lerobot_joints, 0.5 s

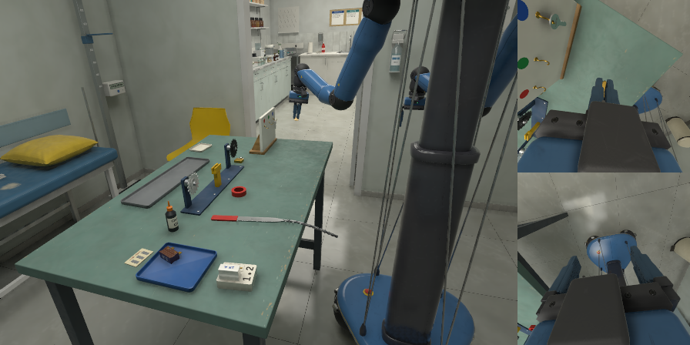R joints -32 16 93 0 -110 32, 461 23 991, 0 0 -100, 0 -100 0, 94. L joints 43 22 89 -6 -107 -29, 429 572 1018, -1 13 -99, 27 -95 -12, 7. Torso joints 816. Base. Camera -1127 221 1423, 86 31 -41, 32 -94 -5
{"right_j1.pos": -32.1, "right_j2.pos": 16.3, "right_j3.pos": 93.4, "right_j4.pos": 0.0, "right_j5.pos": -109.8, "right_j6.pos": 32.1, "right_grip.pos": 100, "left_j1.pos": 43.1, "left_j2.pos": 22.2, "left_j3.pos": 89.3, "left_j4.pos": -5.9, "left_j5.pos": -106.8, "left_j6.pos": -29.1, "left_grip.pos": 7, "t1.pos": 816.0, "forward.pos": 0.0, "left.pos": 0.0, "turn_left.pos": 0.0}

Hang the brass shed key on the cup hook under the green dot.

{"right_j1.pos": -32.1, "right_j2.pos": 16.4, "right_j3.pos": 93.4, "right_j4.pos": 0.0, "right_j5.pos": -109.7, "right_j6.pos": 32.1, "right_grip.pos": 100, "left_j1.pos": 45.5, "left_j2.pos": 21.7, "left_j3.pos": 88.8, "left_j4.pos": -9.3, "left_j5.pos": -102.6, "left_j6.pos": -85.7, "left_grip.pos": 0, "t1.pos": 816.0, "forward.pos": 0.0, "left.pos": 0.0, "turn_left.pos": 0.0}
